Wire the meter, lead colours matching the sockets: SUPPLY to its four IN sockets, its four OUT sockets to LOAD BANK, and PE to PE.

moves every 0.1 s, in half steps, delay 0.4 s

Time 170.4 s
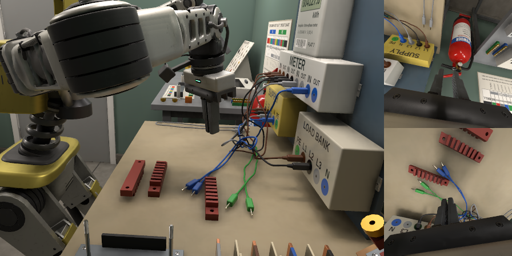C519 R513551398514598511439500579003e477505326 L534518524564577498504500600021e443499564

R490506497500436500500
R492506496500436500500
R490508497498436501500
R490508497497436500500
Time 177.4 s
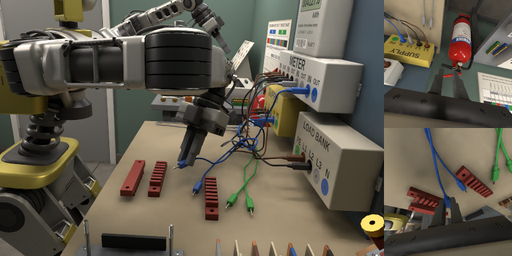C519 R499567398468588465574500433012e496510349 L534518524564577498504500600021e443499564

R501480504498558501500
R502484506500560500500
R502486506500560500500e480494472
R502486506500560500500e478492472
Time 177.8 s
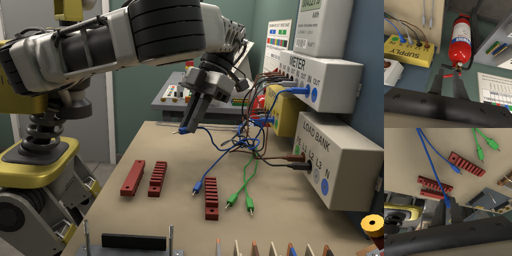C519 R499551398463589472561500421012e493499347 L534518524564577498504500600021e443499564

R502486506500560500500e476494470
R505484507500560500500e474494470
R505484507500560500500
R505484507500560500500
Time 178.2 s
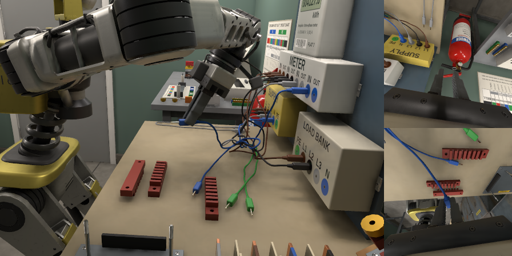C519 R499546399453588493515500401012e489499342 L534518524564577498504500600021e443499564

R506484505500558500500
R508484504500560500500
R508484504500560500500e462492468
R511484505500560500500
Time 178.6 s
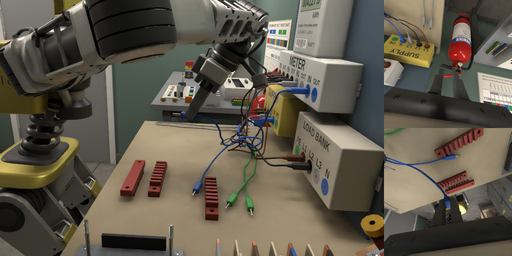C519 R500543401455588514470500405012e484497335 L534518524564577498504500600021e443499564

R511484505500560500500
R511484502500560500500
R511482502500560500500
R511484502500560500500e465496478
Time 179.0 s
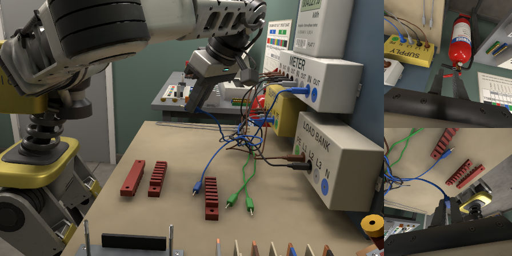C519 R502539401466588532431500427012e477497328 L534518524564577498504500600021e443499564

R512484499500560500500e465492481
R512484499500560500500e468496483
R512484499500560500500e470494485
R512486499500560500500
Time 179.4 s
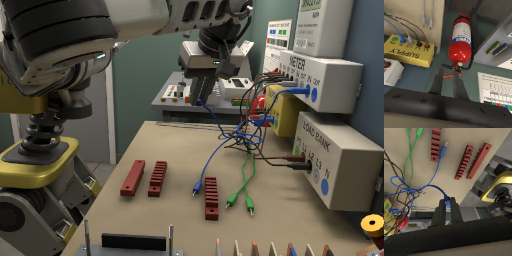C519 R505536402484588544406500465012e470497323 L534518524564577498504500600021e443499564

R512488496500560500500
R512490496500560500500
R512488496500560500500
R513488494501560502500
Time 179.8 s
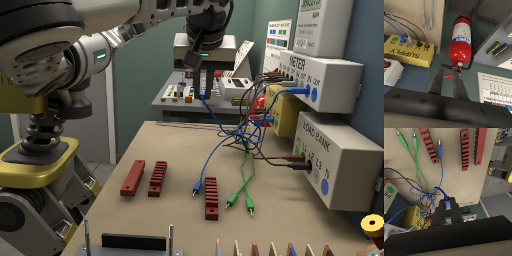C519 R507532402505588547400501510012e462496319 L534518524564577498504500600021e443499564

R513490494501562502500e493472507
R513490494500562500500
R521484492500560500500
R534480489500560500500
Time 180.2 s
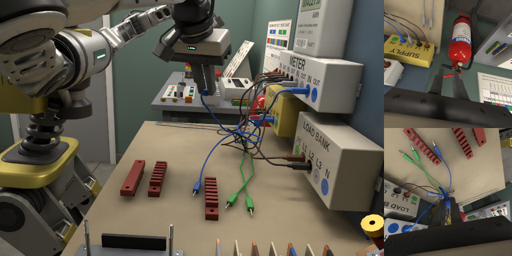C519 R510530401526588541415501552012e459494318 L534518524564577498504500600021e443499564

R558482486498560501500
R578488486500560500500e535452549
R591496487500554500500e540460553
R594502487500546500500e543472553
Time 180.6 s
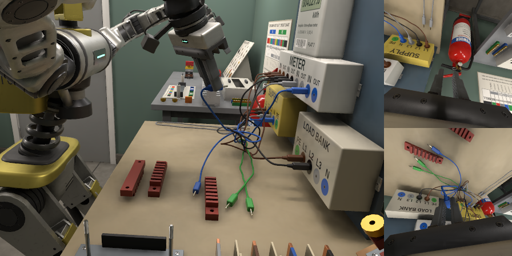C519 R514527400541588526447500585012e459488321 L534518524564577498504500600021e443499564

R595510489500538500500e549484551
R595512492500528497500e549494549
R580514495500514497500e540502535
R555512498500504500500
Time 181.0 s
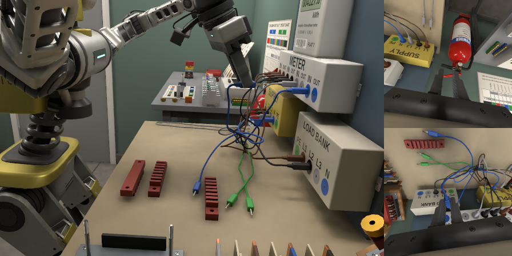C519 R531525397547588506486500599012e466478330 L534518524564577498504500600021e443499564

R528506498
R509502499
hold
hold
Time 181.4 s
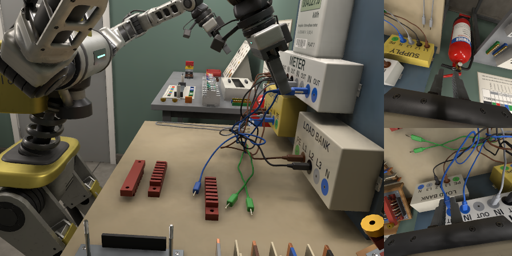C519 R549527395548588498504501600012e476476341 L534518524564577498504500600021e443499564

R503502500
R509502499
R513502498
R514500500
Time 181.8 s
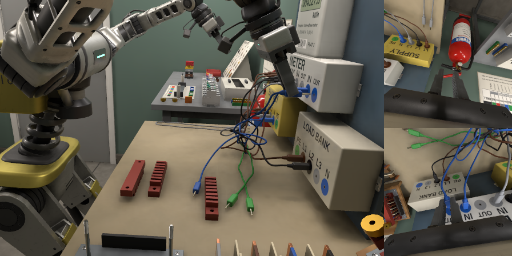C519 R552528395548588498503500600012e478477342 L534518524564577498504500600021e443499564

R522500499
R532500500
R536500499
R536500499
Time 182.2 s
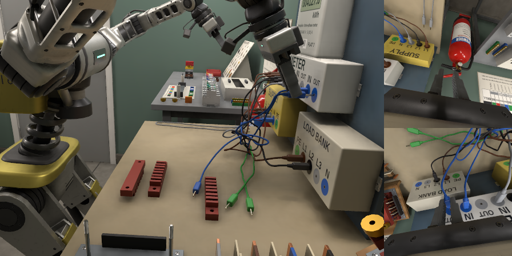C519 R554528395548588498503500600012e479478342 L534518524564577498504500600021e443499564

R532502500
R529502499501500494500
hold
hold
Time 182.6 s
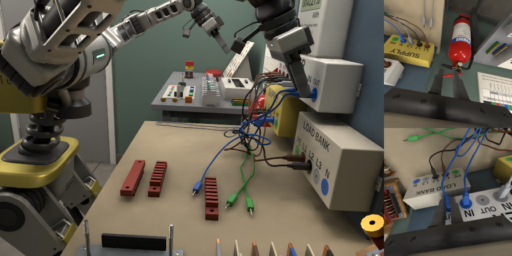C519 R558528395546589498504501600012e481479345 L534518524564577498504500600021e443499564

hold
R514502500
R500502500
R498502501
hold
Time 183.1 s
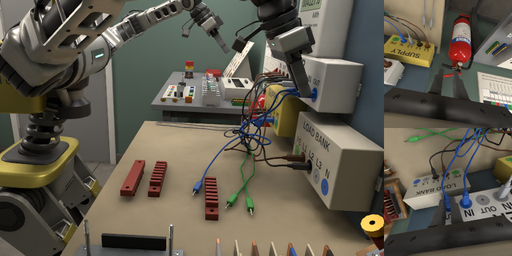C519 R558528395545589498504501600012e482479346 L533518524564577498504500600021e442499564

hold
R501500502500500500510
R498500501500500500509
hold
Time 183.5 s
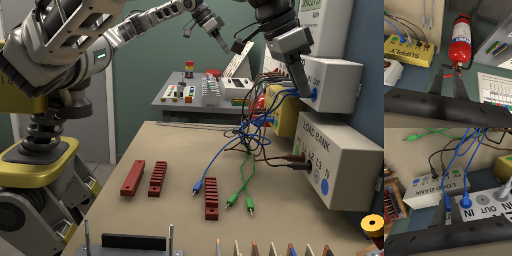C519 R558528395548588498504500600012e481479344 L534518524564577498504500600021e443499564

R500500500
R497498500
R483482500e485486496
R461466501500498500500e473480490
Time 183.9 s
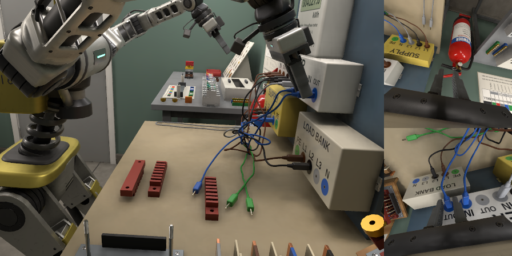C519 R558528395548588498504500600021e481479344 L534518524564577498504500600021e443499564

R436470503501492504500e467486477
R417486505501486512500e465494468
R405502504500478517500e467502464
R399516506498472521492e472510464
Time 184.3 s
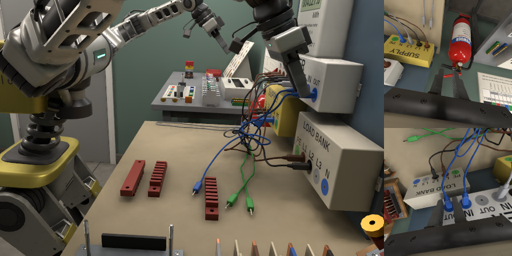C519 R556527395548588498504500600021e480478344 L534518524564577498504500600021e443499564

R407524507494460526500e484516470
R421530507492450530489e495520479
R429534504492444530500e501520487
R431534503490446527500
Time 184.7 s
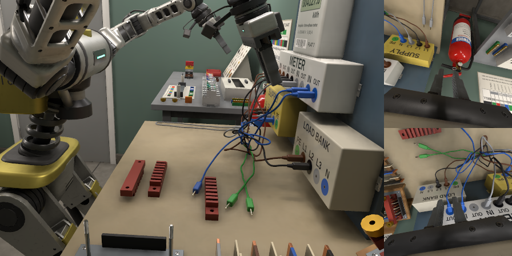C519 R539523396542591503493500600021e472476337 L534518524564577498504500600021e443499564

R444526500489456523500
R460520502492470516500
R480510502496484508500
R493504500498494504503
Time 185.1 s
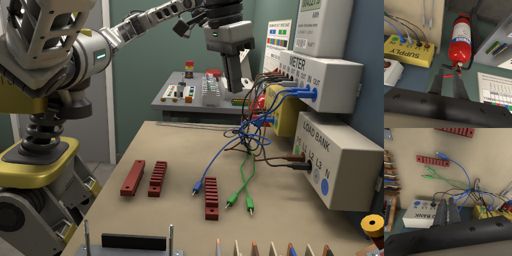C519 R521529397521597508459501591006e470480332 L534518524564577498504500600021e443499564

R499500498498500501503
R502500499
hold
hold
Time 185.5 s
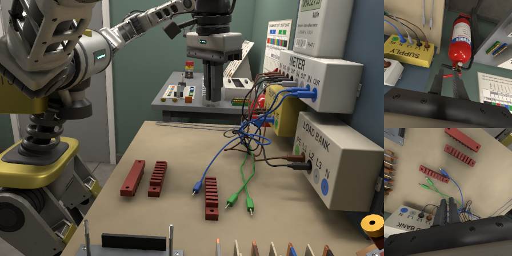C519 R512533397507600506438500579006e471482332 L534518524564577498504500600021e443499564

hold
R499506498502484499505
R496510498502466499500
R495514496503452498500
R495516496503444498500e497518485
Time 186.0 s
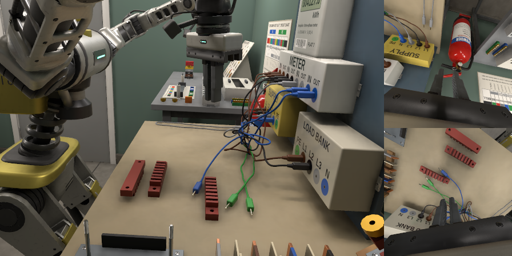C519 R512533397507600505438500579009e471482332 L534518524564577498504500600021e443499564

R495516496503438498500e497518485
R495516496503438498500e498520487
R495518496504438499500e498522487
R494518495504438499500
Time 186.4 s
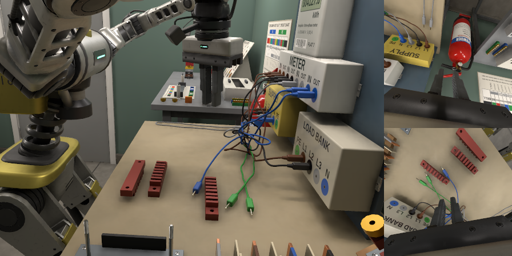C519 R511536396506599509419500559014e471485330 L534518524564577498504500600021e443499564

R494516495504438499500
R492516496504436499500
R492516496504436499500
R493516493503438500500e505514497
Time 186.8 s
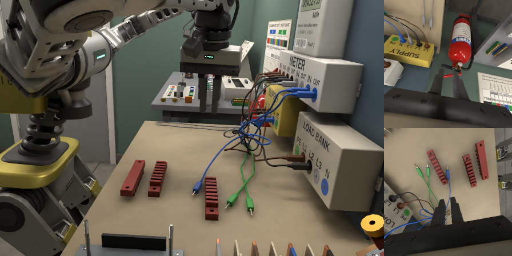C519 R510540395502599514401500516014e471489327 L534518524564577498504500600021e443499564

R493516493504438502500e504508499
R493518493504438502500
R493518493504438502500
R493518493502438503500
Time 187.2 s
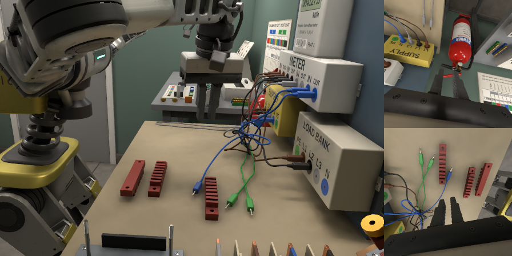C519 R508543394495599516405500469014e472494325 L534518524564577498504500600021e443499564

R493518493502436503500
R493516493502436503500e514506510
R494516492502438503500e515504511
R494518492501438504500e515504511
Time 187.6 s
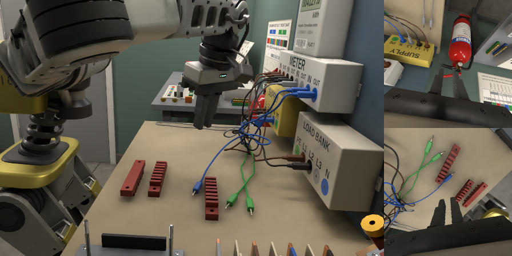C519 R507547393486598515429500429014e473497325 L534518524564577498504500600021e443499564

R494524492502438506500
R493528490501438509500
R494530487500438510500
R494534487498438511500
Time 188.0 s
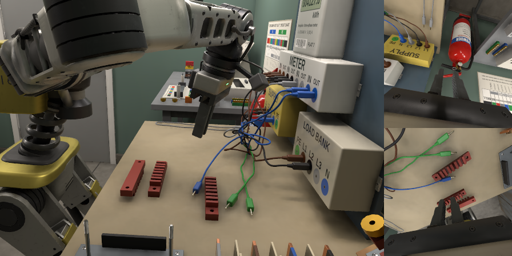C519 R505551391478597507470500405014e476499327 L534518524564577498504500600021e443499564

R496534488496440512500e525510521
R496534488496440512500e525506524
R499536488495438511500e523510523
R499536488493438510500e524510527
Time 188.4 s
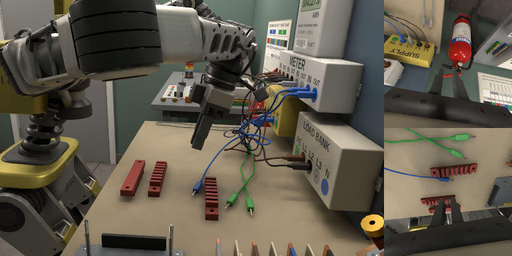C519 R504557389470595495516500401014e481502330 L534518524564577498504500600021e443499564

R499534488491440509500
R501532487491442509500
R501526492493454507500
R501518494495468503500
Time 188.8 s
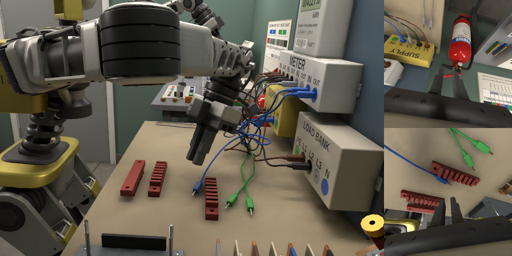C519 R504565386468592477559500419014e486504335 L534518524564577498504500600021e443499564

R500510497498482501500
hold
hold
hold
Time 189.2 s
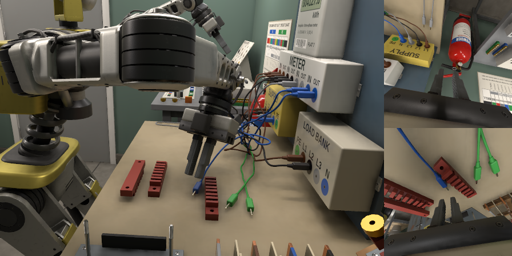C519 R504571384475588461585500447014e490507340 L534518524564577498504500600021e443499564

R498512497
R497526495
R497530495
R497528500
R500526500
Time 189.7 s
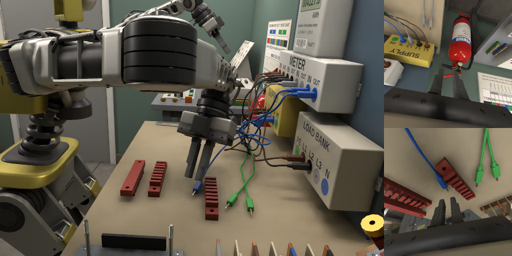C519 R504572384477588459588501452014e491507341 L534518524564577498504500600021e443499564

R500524500
R500514500
hold
R495500503
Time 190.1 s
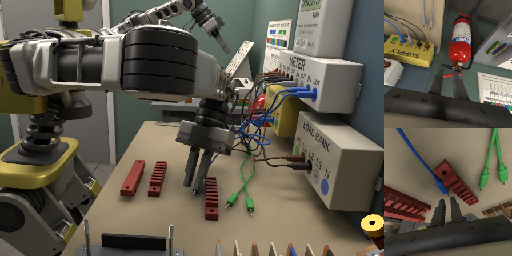C519 R503578383477588459587500451014e491510340 L534518524564577498504500600021e443499564

R492500506500500500487e502494503
R493500505e502494503
Re500498500
hold
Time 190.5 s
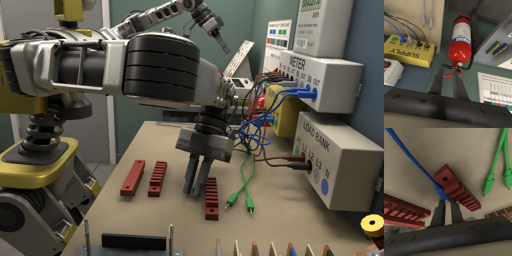C519 R503581383477588459587500451014e491512341 L534518524564577498504500600021e443499564

hold
hold
hold
R484498509500506500500
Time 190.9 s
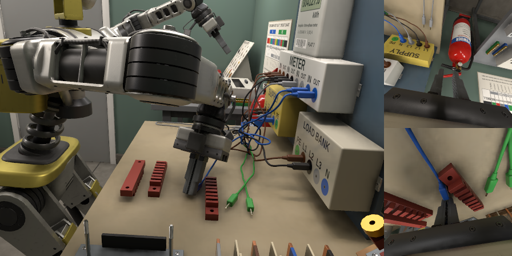C519 R502581384477588459587500451003e492511341 L534518524564577498504500600021e442499564

R470498516500514500500
R467498519500516500500
R473498517500514500523
R483500510500510500500
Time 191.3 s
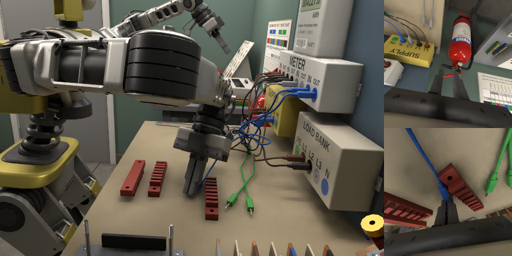C519 R501581384477588459587500451003e492511341 L534518524564577498504500600021e443499564

hold
hold
R502500503
R510500515
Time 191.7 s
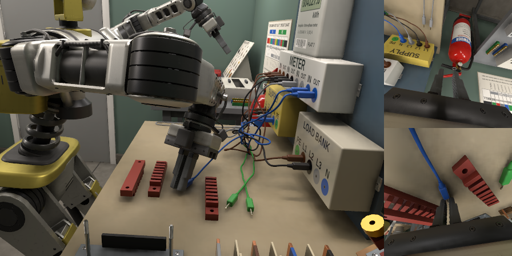C519 R495580388473588462581500442023e492512341 L534518524564577498504500600021e443499564

R520500528
R525500531
R522502528
R512502516
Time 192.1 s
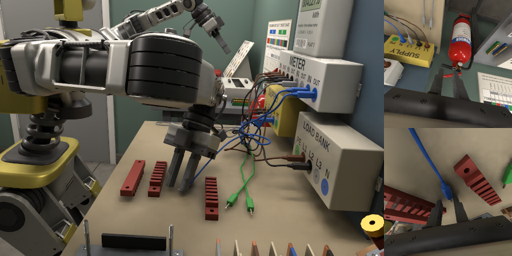C519 R495581388472588462581500441026e492512342 L534518524564577498504500600021e443499564

hold
R500500500
R500500500500500500475
hold
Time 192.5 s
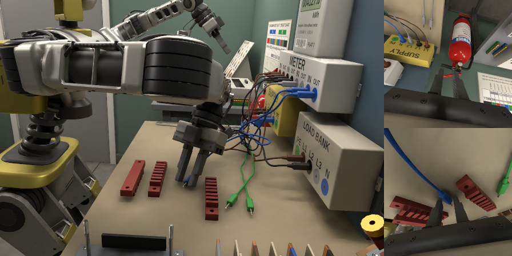C519 R500581394472588462581500441026e496513348 L534518524564577498504500600021e443499564

hold
hold
hold
hold
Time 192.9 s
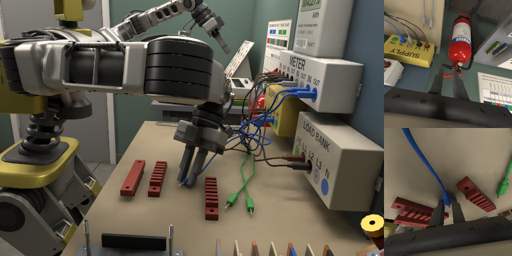C519 R500581395472588462581500441017e496513349 L534518524564577498504500600021e443499564

R500502500500500500510
R500502500500500500508
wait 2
R500498500
hold
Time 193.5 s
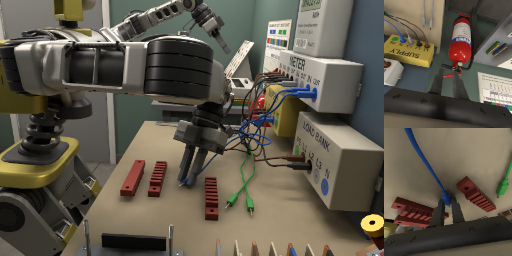C519 R500581395472588462581500441024e496513349 L534518524564577498504500600021e443499564

R501498502e502492506
R505500507
R507500510
R508500511
R507500507
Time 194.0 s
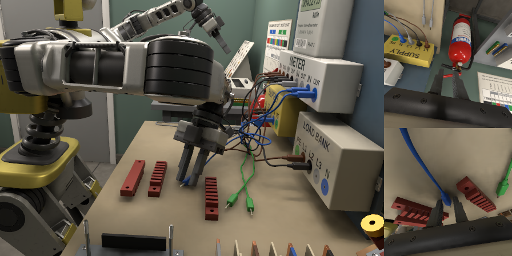C519 R500581395472588462581500441024e496513349 L534518524564577498504500600021e443499564

hold
R501502502
hold
R500500500
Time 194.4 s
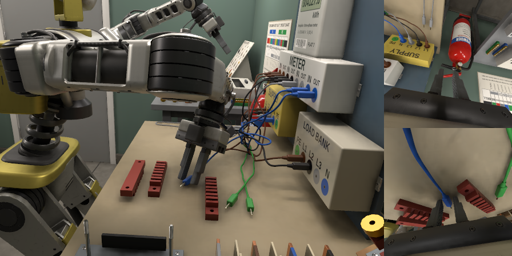C519 R501581396472588462581500441024e497512351 L534518524564577498504500600021e443499564

R501500502500500500497
R503500505
R505500507
hold
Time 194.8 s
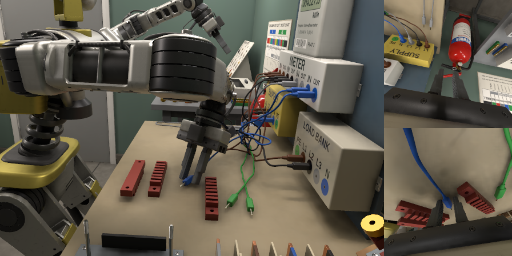C519 R501581397472588462581500441024e497512351 L534518524564577498504500600021e443499564

hold
R500500500500500500479
hold
hold
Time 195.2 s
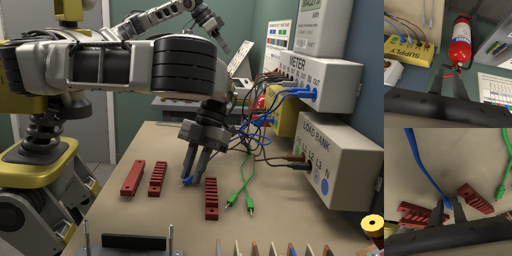C519 R502581398472588462581500441021e498512352 L534518524564577498504500600021e443499564

hold
R500472500
R500440500500502500500
R503416500500518500500
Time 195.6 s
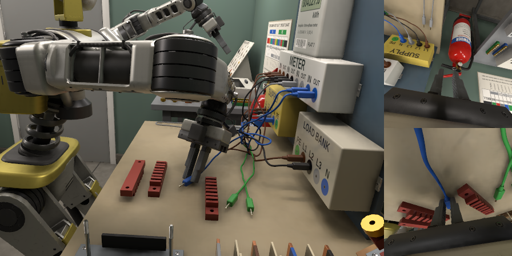C519 R502581398472588462581500441012e498512352 L534518524564577498504500600021e443499564

R504406502498536501500e486454488
R506408498498548501500e483456483
R506422498500552500500e480454482
R504448499500556500500e478456483
